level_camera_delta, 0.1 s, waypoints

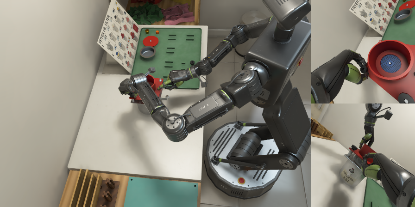R -46 1213 932, -57 82 -11, -81 -58 -13, 0, tips 33 78 94, 29 110 121, 6 40 64, -10 38 58, -22 38 55. L -230 1161 876, 1 100 -1, 72 -1 -70, 24, tips 17 -29 123, 23 -68 125, 6 -68 125, -10 -40 61, -22 -40 55. Base. Camera 2087, -8 82 57, 100 9 0

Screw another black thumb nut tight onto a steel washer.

R500504500500500499500t501500500i499492503m500499500r500500501l500500500 L500501499500454500499t498503501i500504501m500499501r500500505l500501504 B500500500
